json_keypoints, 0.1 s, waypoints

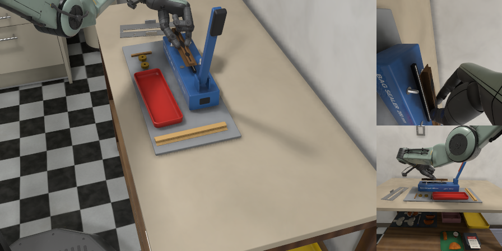R 589 312 117, 0 -77 -64, 100 -3 4, 2, tips 19 41 149, 22 71 150, 8 53 83, -13 49 73. Camera 263 -754 838, 22 69 -69, 95 -31 -1
{"arm": {"points": [588.8, 403.5, 194.4, 577.7, 311.9, 116.9, 599.6, 311.2, 117.8], "thumb": [19.1, 41.1, 148.6], "index": [21.7, 71.4, 150.4], "middle": [8.1, 52.9, 83.3], "ring": [-13.4, 49.3, 73.4]}}

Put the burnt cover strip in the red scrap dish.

{"arm": {"points": [520.8, 374.6, 193.0, 510.4, 283.1, 115.4, 530.4, 282.7, 115.7], "thumb": [21.1, 45.1, 147.6], "index": [22.2, 66.9, 148.9], "middle": [8.1, 52.9, 82.3], "ring": [-13.3, 49.3, 73.3]}}
